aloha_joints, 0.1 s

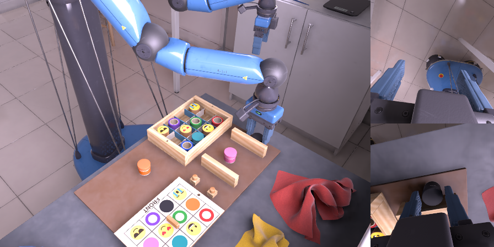R joints -10 30 60 0 -90 -63, 606 -125 804, 0 0 -100, 95 -30 0, 44. L joints 12 10 100 0 -110 -12, 481 300 855, 0 0 -100, 0 -100 0, 94. Torso joints 693. Base. Camera 702 -821 1490, -31 65 -69, 90 43 0
[0.208, 0.171, 1.745, 0.000, -1.916, -0.208, 1.00, -0.169, 0.530, 1.046, 0.002, -1.573, -1.096, 0.47, 0.693, 0.000, 0.000, 0.000]

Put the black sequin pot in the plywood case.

[0.208, 0.171, 1.745, 0.000, -1.916, -0.208, 1.00, -0.169, 0.530, 1.046, 0.002, -1.574, -1.096, 0.43, 0.693, 0.000, 0.000, 0.000]
